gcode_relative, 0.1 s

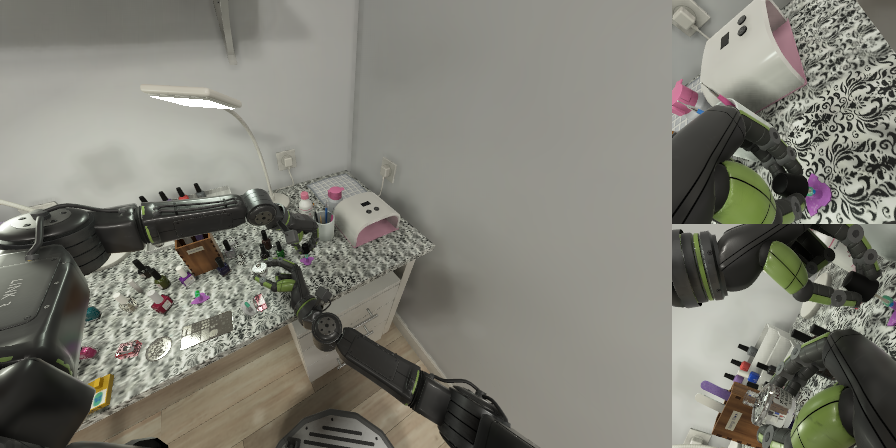R 425 240 849, 7 99 15, 99 -5 -13, 30, tips 17 22 124, 24 67 125, 7 67 125, -10 43 56, -22 42 51. L 539 153 823, 0 3 -100, -74 67 2, 15, tips 15 -28 124, 24 -57 125, 7 -59 125, -10 -43 56, -22 -42 51. Base. Head 7 42. Camera 105 12 1328, 73 9 -68, 12 -99 0

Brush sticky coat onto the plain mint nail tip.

T1 G91 G1 X0.0 Y0.0 Z0.0 A0.0 B0.0 C0.0 S15.1
T2 G91 G1 X1.1 Y0.4 Z-0.1 A0.0 B0.0 C0.0 S0.3
